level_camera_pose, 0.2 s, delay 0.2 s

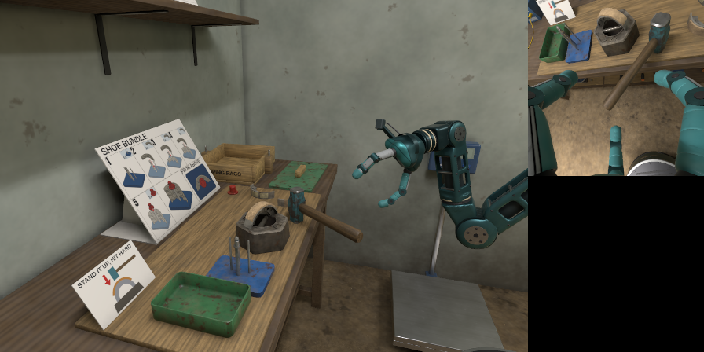R 251 318 795, -74 67 -3, 52 61 59, 109, tips 0 -63 153, 54 31 153, -54 31 153. Base. Camera 501, -1 35 94, 100 2 0
R563580449426567497552561559109t500500500i500500500m500500500 B500500500

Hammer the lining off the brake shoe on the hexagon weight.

R563590449426567497552561559109
